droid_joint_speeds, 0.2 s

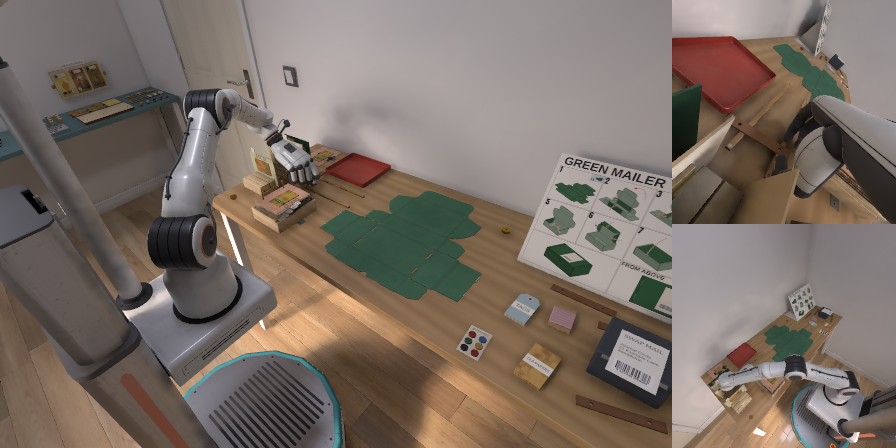R joints -37 53 67 -64 100 102, 643 269 12, 1 -4 -100, 10 -99 4, 15, tips 24 41 155, 25 92 156, 9 62 106, -14 57 94, -30 56 85. Torso joints 477. Base. Camera -144 -701 749, 55 58 -60, 66 -74 -10

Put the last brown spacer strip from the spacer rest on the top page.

[0.00, 0.04, -0.01, 0.01, -0.03, 0.03, 0.89, 0.000, 0.000, 0.000, 0.000, 0.000, 0.000, 0.000, 0.000, 0.000, 0.000, 0.000, 0.000, 0.000, 0.000, 0.000, 0.000, 0.000, 0.000, 0.00]
